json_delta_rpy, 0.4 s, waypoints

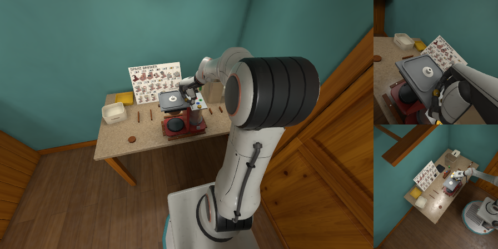R 640 -21 270, -1 -1 -100, 94 34 -1, 5, tips 24 49 154, 25 88 156, 9 61 96, -14 58 86, -30 57 78. Base. Camera 16 138 827, 62 -15 -77, -24 -97 0

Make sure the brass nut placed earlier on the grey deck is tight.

{"arm": {"position": {"x": -1.0, "y": -0.2, "z": 0.1}, "rotation": {"roll": 0.0, "pitch": 0.1, "yaw": -3.0}, "grip": 0.00, "thumb": {"thumb_x": 1.2, "thumb_y": 12.7, "thumb_z": -5.3}, "index": {"index_x": 2.1, "index_y": -12.9, "index_z": -5.3}, "middle": {"middle_x": 0.0, "middle_y": 1.2, "middle_z": -5.7}, "ring": {"ring_x": 0.2, "ring_y": 1.4, "ring_z": -5.3}, "little": {"little_x": -0.5, "little_y": 1.8, "little_z": -5.1}}, "base": {"forward": -0.1, "left": -0.1, "turn_left": 0.0}}
